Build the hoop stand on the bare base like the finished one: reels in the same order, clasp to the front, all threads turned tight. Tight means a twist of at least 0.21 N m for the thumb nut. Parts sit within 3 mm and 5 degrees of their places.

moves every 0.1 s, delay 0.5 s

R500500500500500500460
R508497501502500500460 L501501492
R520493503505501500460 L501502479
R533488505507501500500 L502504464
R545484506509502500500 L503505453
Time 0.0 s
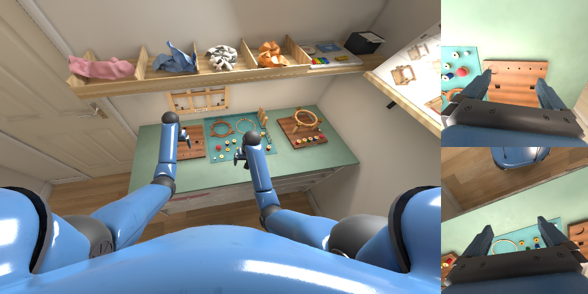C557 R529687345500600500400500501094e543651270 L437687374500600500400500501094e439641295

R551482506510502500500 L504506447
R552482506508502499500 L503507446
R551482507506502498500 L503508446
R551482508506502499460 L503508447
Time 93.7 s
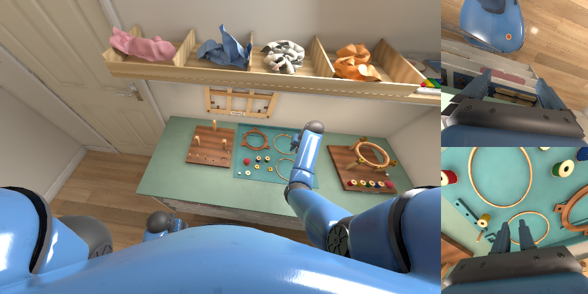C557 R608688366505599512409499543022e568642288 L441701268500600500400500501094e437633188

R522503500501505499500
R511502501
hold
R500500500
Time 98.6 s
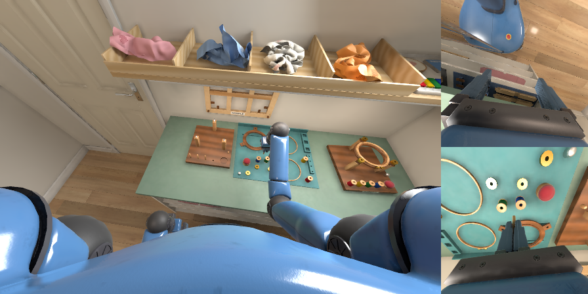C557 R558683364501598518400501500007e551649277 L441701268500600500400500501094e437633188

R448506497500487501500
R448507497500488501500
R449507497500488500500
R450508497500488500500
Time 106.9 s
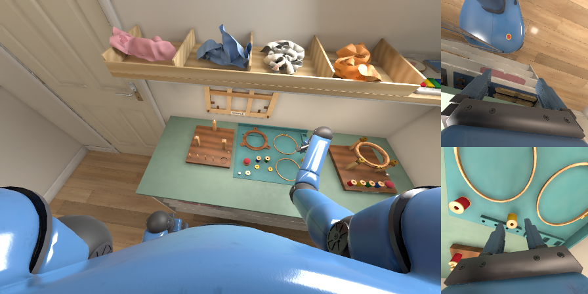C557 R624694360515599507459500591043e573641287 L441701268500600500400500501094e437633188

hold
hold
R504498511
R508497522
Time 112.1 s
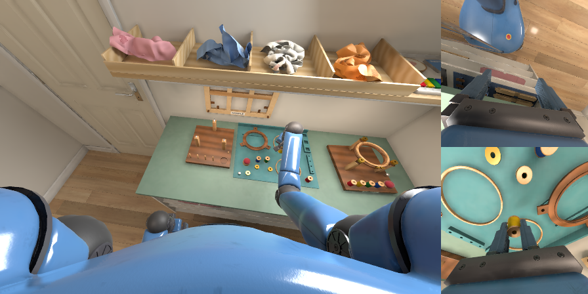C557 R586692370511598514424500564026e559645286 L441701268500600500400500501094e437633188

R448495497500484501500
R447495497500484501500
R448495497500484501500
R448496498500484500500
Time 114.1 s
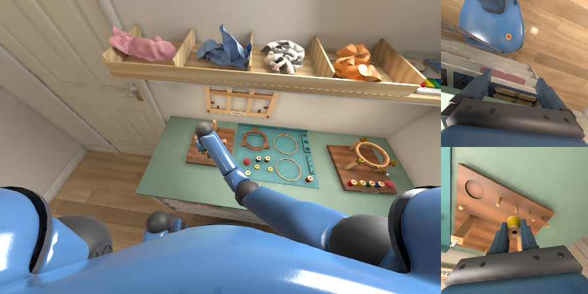C557 R471685365492599515413500451026e519638290 L441701268500600500400500501094e437633188

hold
hold
hold
R500501500
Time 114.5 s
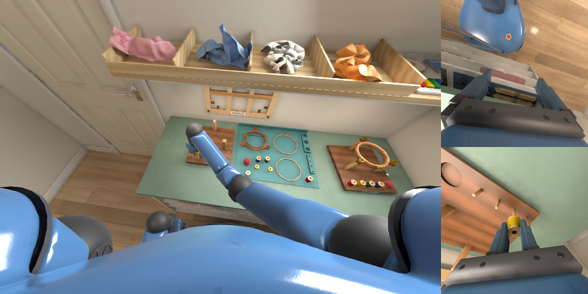C557 R461687365490599514419500442026e514634292 L441701268500600500400500501094e437633188

R500503500
R500504500
R500505500
R500505500
R500505500
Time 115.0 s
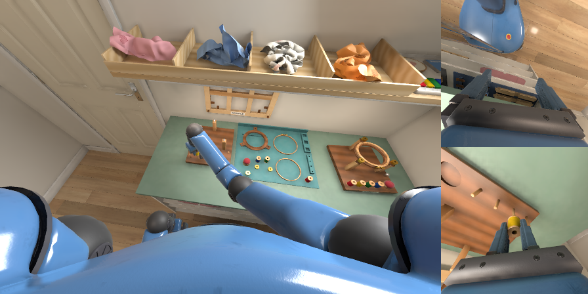C557 R460687365490598514419500442026e514634292 L441701268500600500400500501094e437633188

R500505500
R500505500
R501505499
R500505499
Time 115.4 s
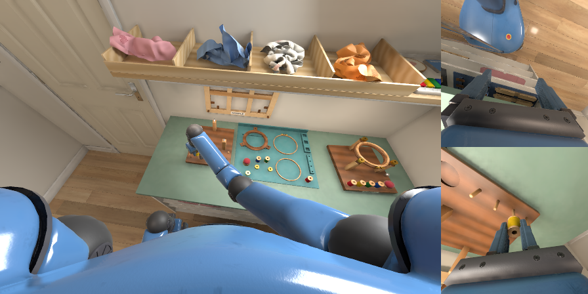C557 R460689365490598514419500442026e514634292 L441701268500600500400500501094e437633188

R500505500
R500504500
R500505500
R500506500
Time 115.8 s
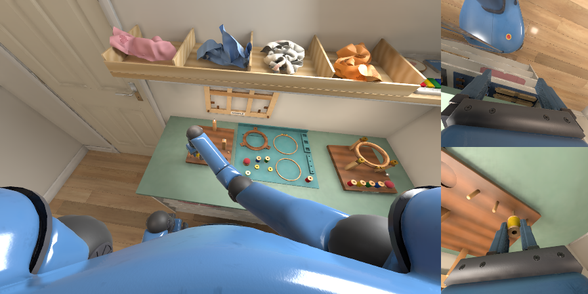C557 R460691365490598514419500442026e514634292 L441701268500600500400500501094e437633188

R500505500
R500504500
R500505500
R500505500
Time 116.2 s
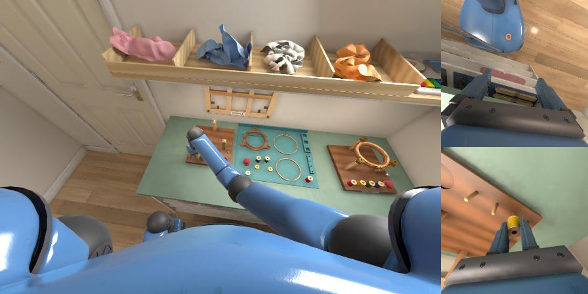C557 R460694365490598514419500442026e514634292 L441701268500600500400500501094e437633188

R500505500
R500505500
R500505500
R500505500
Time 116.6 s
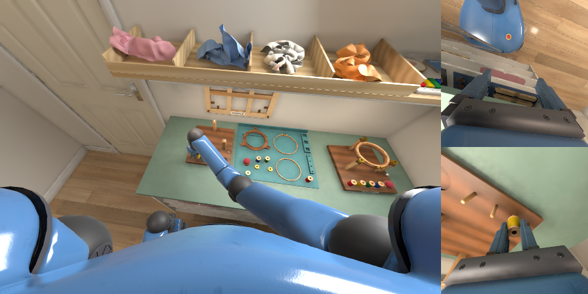C557 R460696365490598514419500442026e514634292 L441701268500600500400500501094e437633188

R500505500
R500505500
R500504499
hold
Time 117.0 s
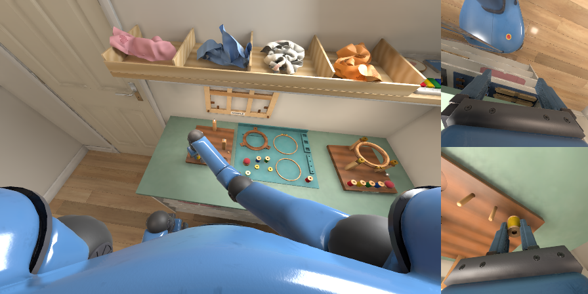C557 R460699365490598514419500442026e514634292 L441701268500600500400500501094e437633188

hold
R500501500500499500511
hold
hold
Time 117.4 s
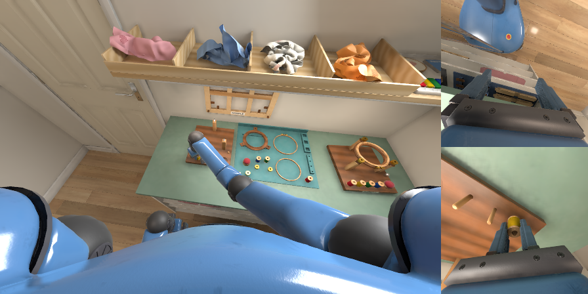C557 R460701365490599514419500442026e514634293 L441701268500600500400500501094e437633188

hold
R500499500
hold
hold
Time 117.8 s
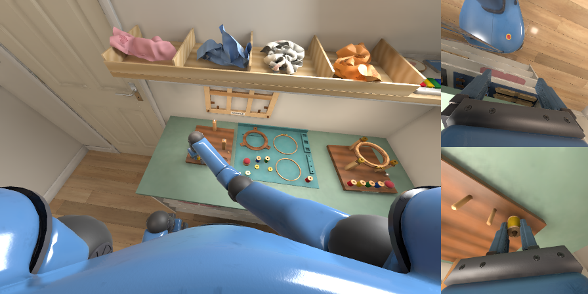C557 R460701365489598514419500441026e514634293 L441701268500600500400500501094e437633188

hold
R500489500500500500506
R502479500500501500500
R511475500499503499500
R524476499499505499500
R538483499498507499500
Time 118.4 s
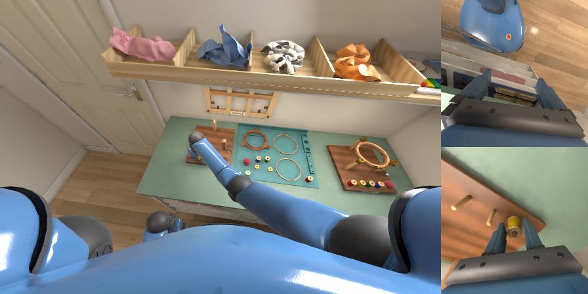C557 R460701365489598514419500441037e514634293 L441701268500600500400500501094e437633188

R549491498498510499500
R554497498498511498500
R555501498497511498500
R554503499497511499500
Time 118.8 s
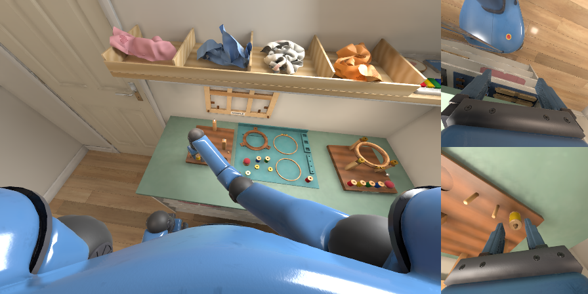C557 R462694365490599514418500443043e515635292 L441701268500600500400500501094e437633188

R554504499498511499500
R554504498498511498500
R553503498498511498500
R553503498497511499500
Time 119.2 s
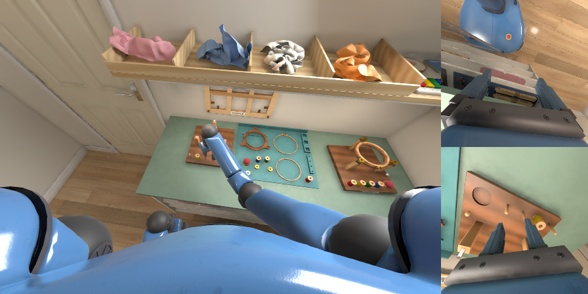C557 R482689364493599513411500454043e525641287 L441701268500600500400500501094e437633188

R554503498497511499500
R554503498498511499500
R553503498498511499500
R552503498497511499500
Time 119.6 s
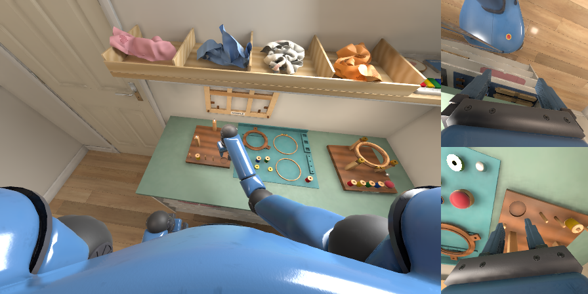C557 R506690363497599510405500470043e535646283 L441701268500600500400500501094e437633188

R552504498497511499500
R551504498498511500500
R549504498498510500500
R543505499498509499500
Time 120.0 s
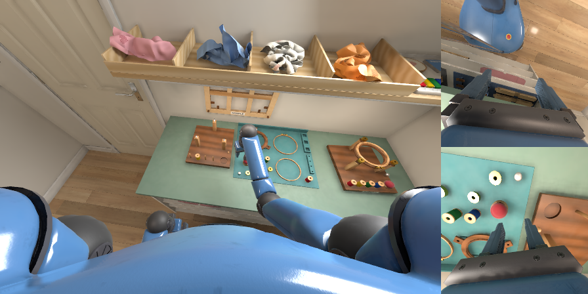C557 R530692361499600506401500487043e543648280 L441701268500600500400500501094e437633188

R534505499498507499500
R522504499499504500500
R511503500500502500500
R503502500
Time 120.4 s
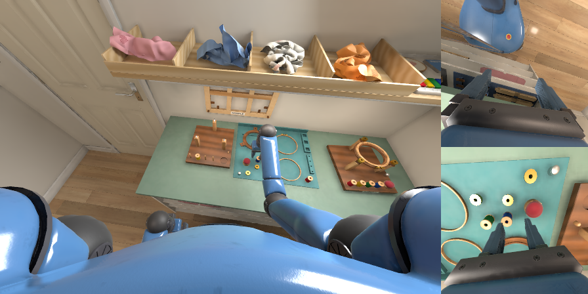C557 R553693360500600502400499504043e550648280 L441701268500600500400500501094e437633188

hold
hold
hold
hold
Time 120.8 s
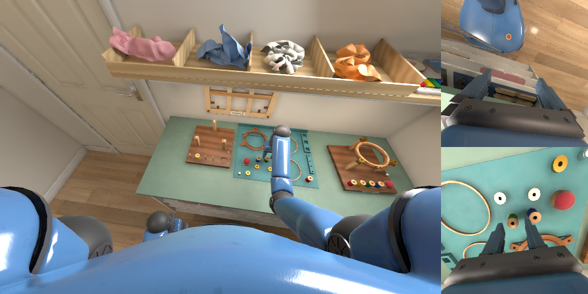C557 R568696359500600500401500514043e554647281 L441701268500600500400500501094e437633188

R500508502
R500515503
R500517503
R500517501
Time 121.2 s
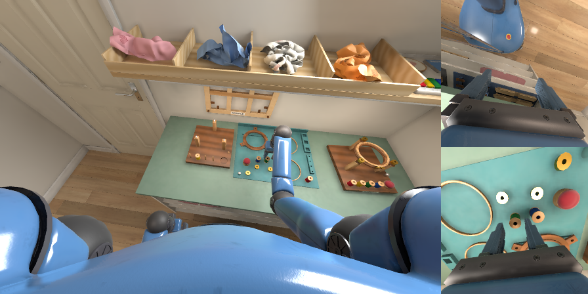C557 R569696360500600500401500515043e555647281 L441701268500600500400500501094e437633188

R500514500
R500511500
hold
hold
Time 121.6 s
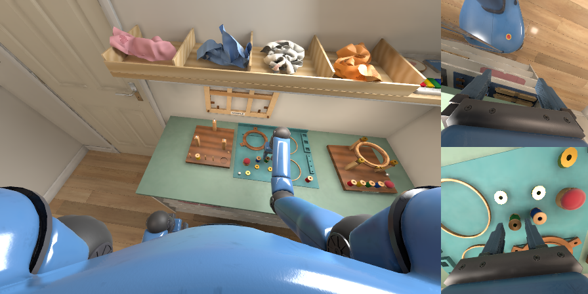C557 R569700360500600500401500515043e555647282 L441701268500600500400500501094e437633188

hold
R500500499500501500477
hold
R500500500
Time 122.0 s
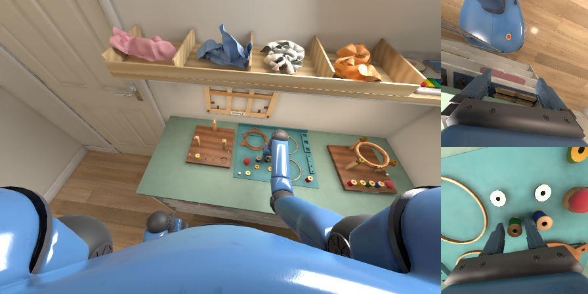C557 R569706361500600500401500515043e555647282 L441701268500600500400500501094e437633188

hold
hold
hold
hold
R500500500500500500490
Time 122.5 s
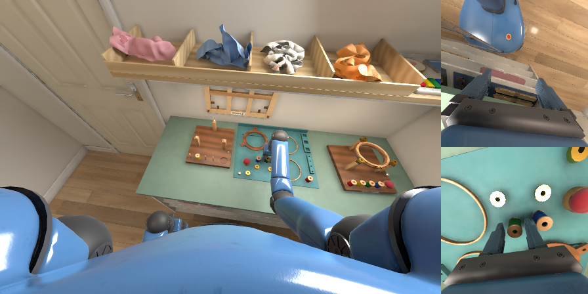C557 R569706360500600500401500516037e555647282 L441701268500600500400500501094e437633188

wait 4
R499488500500499500500
R495474500500498500500
R485465500500495500500
R473462500500492500500
R462469500500489500500
R453479500499486500500
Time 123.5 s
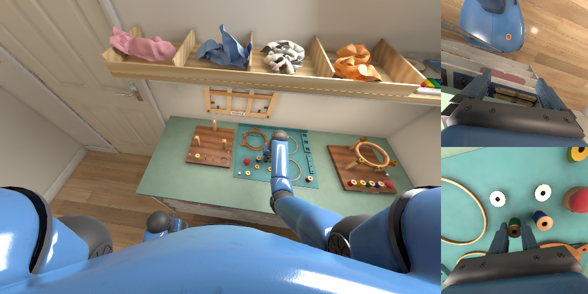C557 R569706361500600500401500516028e555647282 L441701268500600500400500501094e437633188

R449488500499484500500
R448493500500484500500
R448497501500484501500
R448499501500483501500
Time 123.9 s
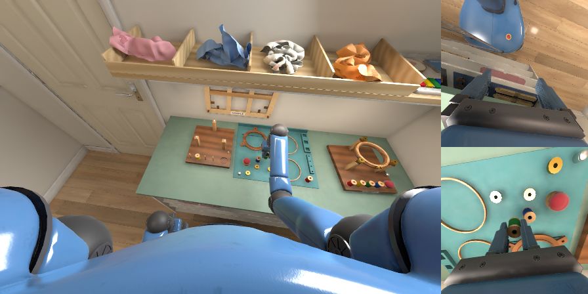C557 R562692361500600501400500508028e552647282 L441701268500600500400500501094e437633188

R448499500500483500500
R447499500500484500500
R447499500500484501500
R448499500500484501500
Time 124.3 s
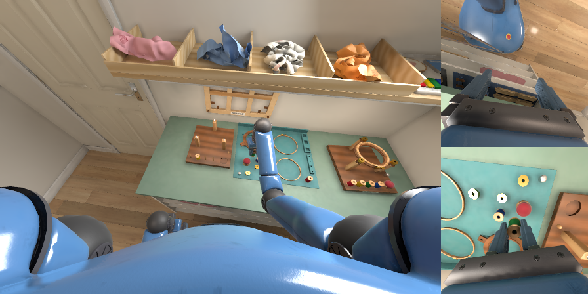C557 R541686361501600500401501485028e546647283 L441701268500600500400500501094e437633188

R448500500500484501500
R448500500500484500500
R449500500500484500500
R451500500500485501500
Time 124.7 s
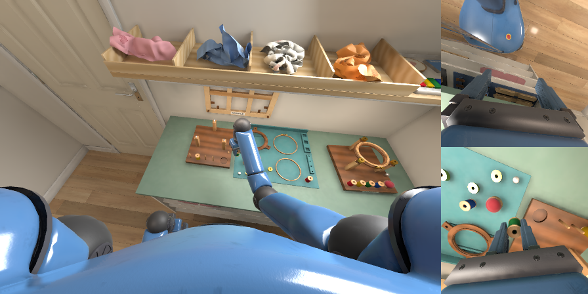C557 R517686361501600500408501461028e537645286 L441701268500600500400500501094e437633188

R458501500500487501500
R467502500500489501500
R479503500500493500500
R489503500500497500500
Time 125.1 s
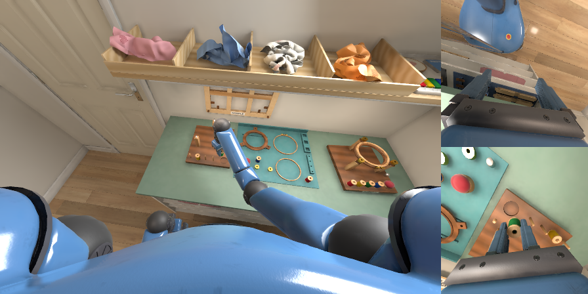C557 R494686362501600500420500439028e527640290 L441701268500600500400500501094e437633188

hold
hold
hold
hold
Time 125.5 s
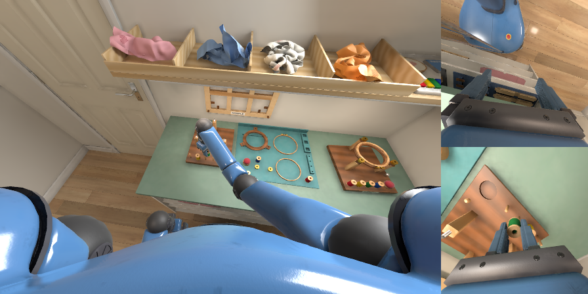C557 R476686362500600500435500424028e518634295 L441701268500600500400500501094e437633188

hold
R500501500
R500503500
R500504500
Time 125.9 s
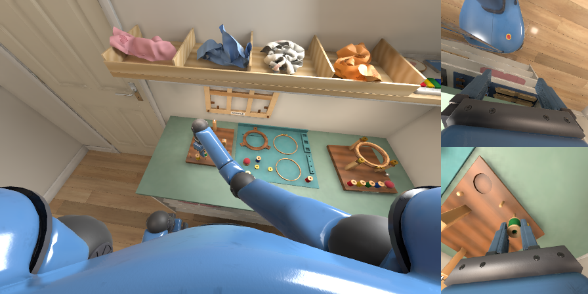C557 R473687362500600500437500423028e516633295 L441701268500600500400500501094e437633188

R500505500
R500505500
R500505500
R500505500
R500505500
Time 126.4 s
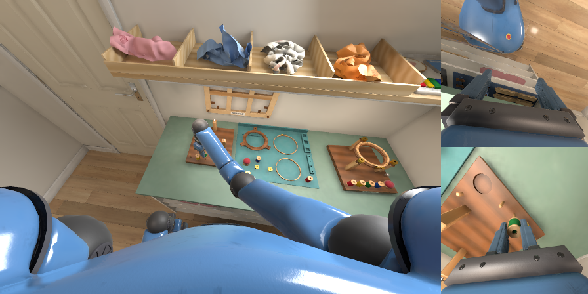C557 R473688362500600500437500423028e516633295 L441701268500600500400500501094e437633188

R500505500
R500505500
R500505500
R500505500
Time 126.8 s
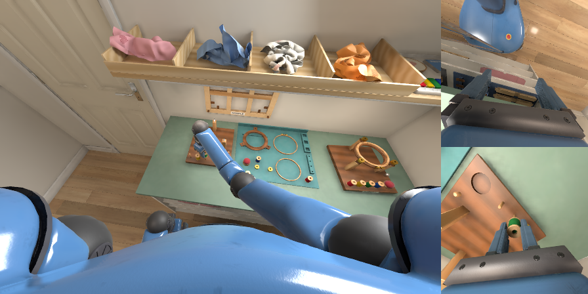C557 R473690362500600500437500423028e516633295 L441701268500600500400500501094e437633188

R500505500
R500505500
R500505500
R500505500
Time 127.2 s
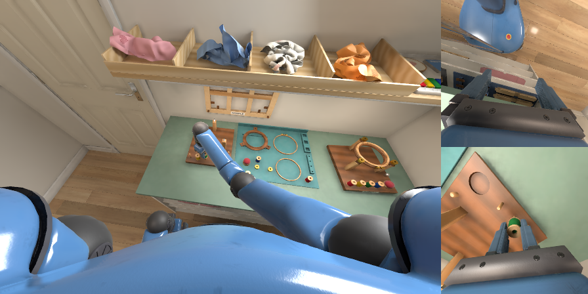C557 R473693362500600500437500423028e516633295 L441701268500600500400500501094e437633188

R500505500
R500505500
R500505499
R500505499
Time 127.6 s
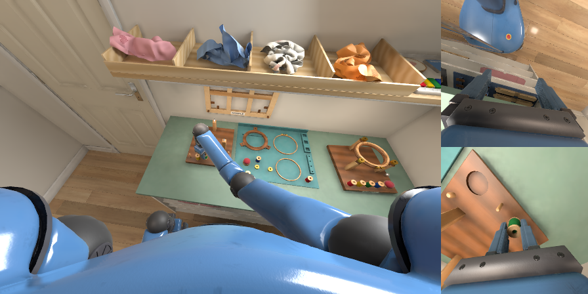C557 R473695362500600500437500423028e516633295 L441701268500600500400500501094e437633188

R500505500
R500505500
R500505500
R500505500
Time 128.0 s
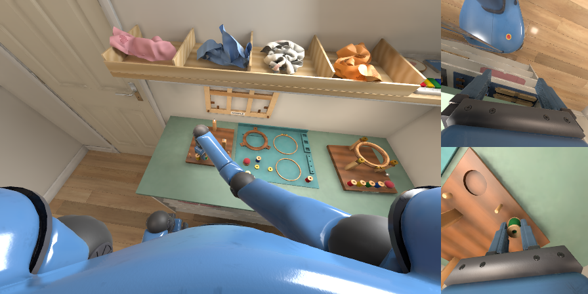C557 R473697362500600500437500423028e516633296 L441701268500600500400500501094e437633188

R500503500
R500502500
hold
hold
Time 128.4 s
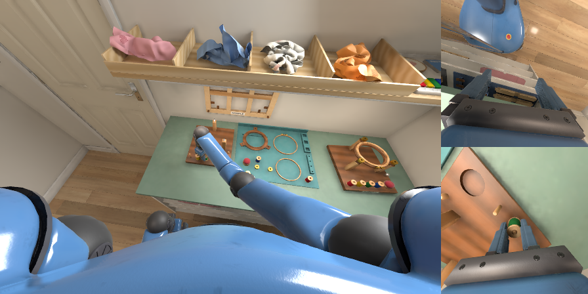C557 R473700362500600500437500423028e516633296 L441701268500600500400500501094e437633188

R500500501
hold
hold
hold
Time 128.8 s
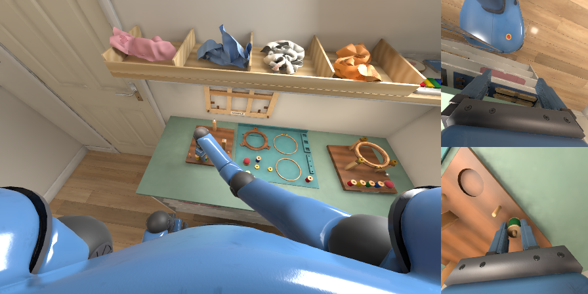C557 R473701362500600500437500423028e516633296 L441701268500600500400500501094e437633189

R500500500500500500510
hold
hold
hold
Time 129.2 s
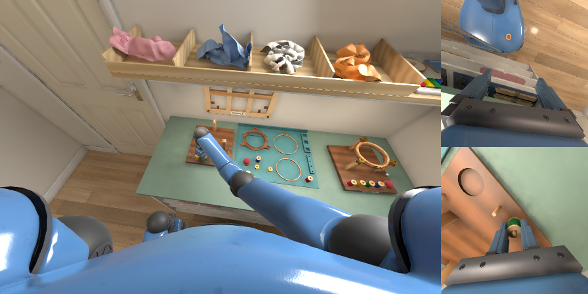C557 R473701362500600499437500423028e516632296 L441701268500600500400500501094e437633188

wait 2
R500490499501500500506
R502479499
R512472499500504500500
R524470500499508500500
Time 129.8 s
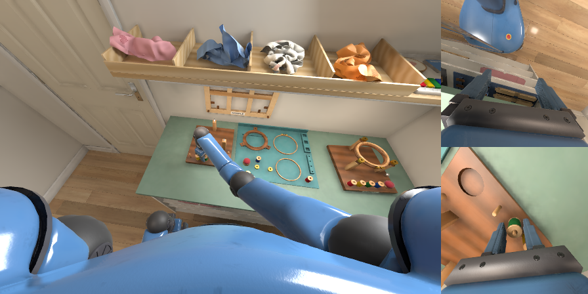C557 R473701362500600499437500423038e516632296 L441701268500600500400500501094e437633188

R537476500500513500500
R547484500500517500500
R553490500499519500500
R553494500499519500500
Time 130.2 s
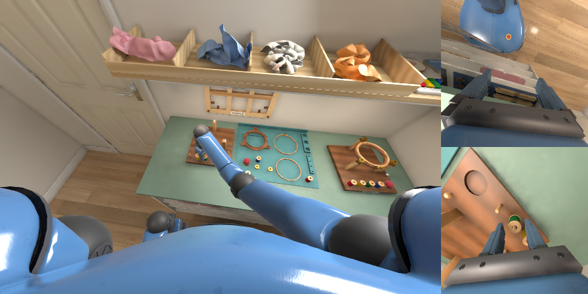C557 R474695362500600500436501423044e516633295 L441701268500600500400500501094e437633188

R552498499500519500500
R551500499500519499500
R551503500500519499500
R552506500500519500500
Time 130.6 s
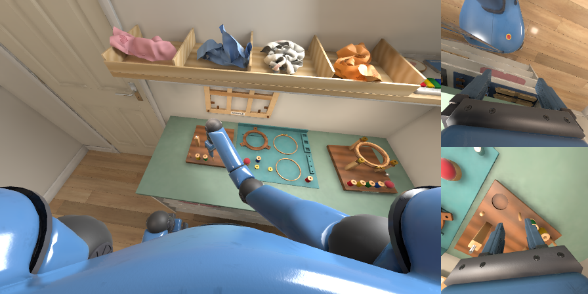C557 R491685362500600500421500439044e524639292 L441701268500600500400500501094e437633188

R552509500500519500500
R552511500500518499500
R551513500500518499500
R549515500500518500500
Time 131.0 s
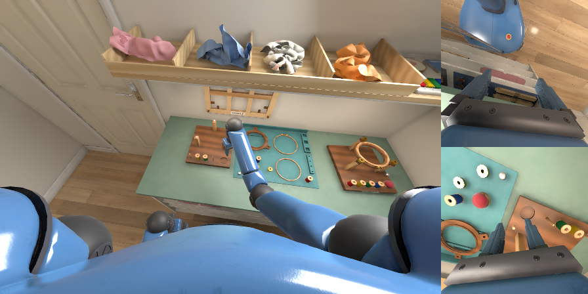C557 R514685361500600500407500464044e535644287 L441701268500600500400500501094e437633188

R542515500500515500500
R534514500500512499500
R521510500500508499500
R510507500
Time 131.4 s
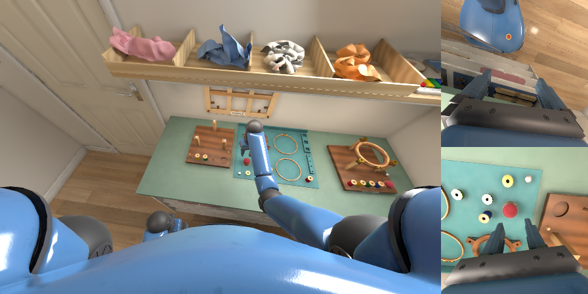C557 R537689361500600500400500492044e543646284 L441701268500600500400500501094e437633188

R503503500500501500500
hold
hold
hold
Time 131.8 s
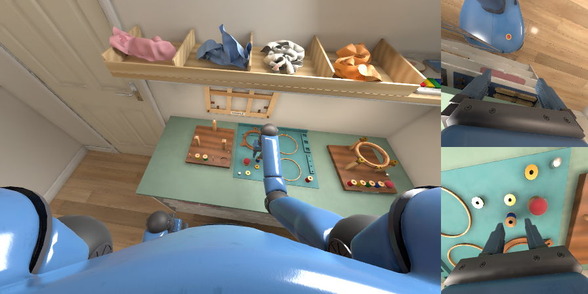C557 R554695361500600500401500513044e549647282 L441701268500600500400500501094e437633188

hold
R500508500
R500515501
R500517501
R500516501
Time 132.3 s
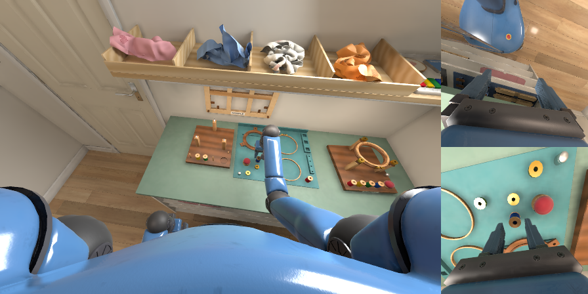C557 R555697361500600500401500515044e550647282 L441701268500600500400500501094e437633188

R500513500
R500510500
R500506499
hold
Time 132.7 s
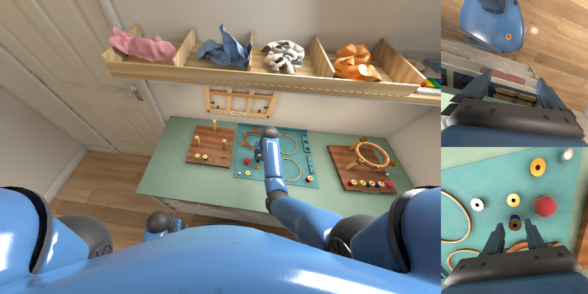C557 R555701361500600500401500515044e550647282 L441701268500600500400500501094e437633188

hold
hold
R500499500500500500477
hold
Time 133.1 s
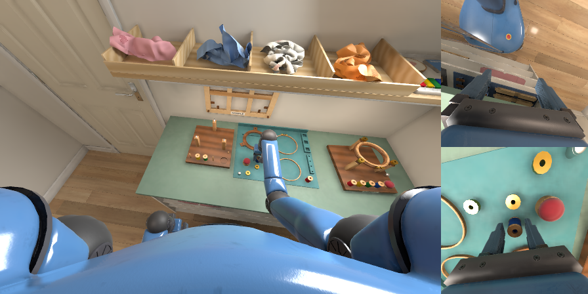C557 R555706361500600500401500515044e550647282 L441701268500600500400500501094e437633188

hold
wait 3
R500500500
hold
R500500500500500500490
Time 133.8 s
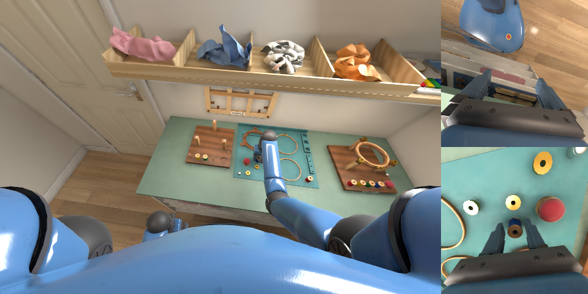C557 R555706361500600500401500515043e550647281 L441701268500600500400500501094e437633188

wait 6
R499488500
R496474500500498500500
R486465500500494500500
R475461499500490500500
R465467499500485500500
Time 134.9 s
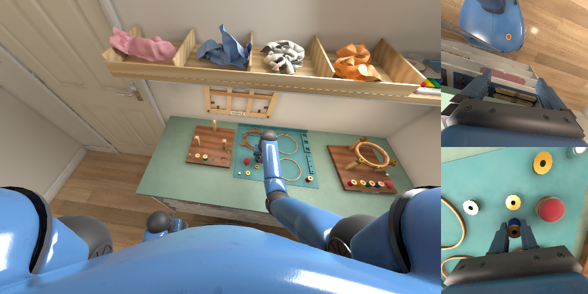C557 R555706361500600500401500515027e550647281 L441701268500600500400500501094e437633188

R459476499500483500500
R457483499501482500500
R457488499502482500500
R457491500502482501500
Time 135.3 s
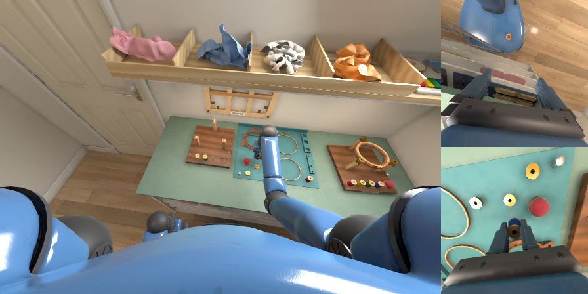C557 R551695361500600500400500509027e549647282 L441701268500600500400500501094e437633188

R457492499501482501500
R457495499500482500500
R458498498499482500500
R458500498498482500500
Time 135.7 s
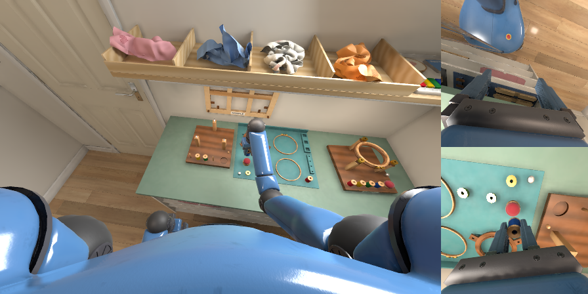C557 R533685361500600502401501483027e544647283 L441701268500600500400500501094e437633188

R458503498498482499500
R458505499499482499500
R459507499499483500500
R465507499500485501500
